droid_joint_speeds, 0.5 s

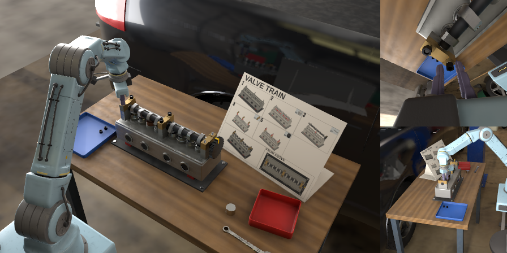R joints -17 35 8 85 -25 71 45, 584 212 195, 0 0 -100, -63 -78 0, 21. Torso joints 494. Base. Camera -224 -666 1030, 63 44 -64, 57 -82 0

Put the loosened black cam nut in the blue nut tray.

[-0.26, -0.01, -0.47, 0.01, 0.31, -0.02, 1.82, 0.71, -0.003, 0.000, 0.000, 0.000]
